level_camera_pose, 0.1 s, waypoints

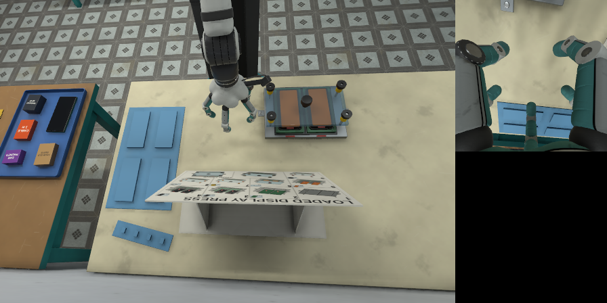R -47 626 401, 1 100 1, -74 1 -67, 101, tips 0 -59 147, 56 -18 147, 34 48 146, -34 48 147, -55 -18 146. Base. Camera 739, -9 92 39, 100 10 0
R488656350501600501426501433101t500500500i500500500m500500500r500500500l500500500 B500500500

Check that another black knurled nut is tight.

R470658345500600500437500423102i500499500
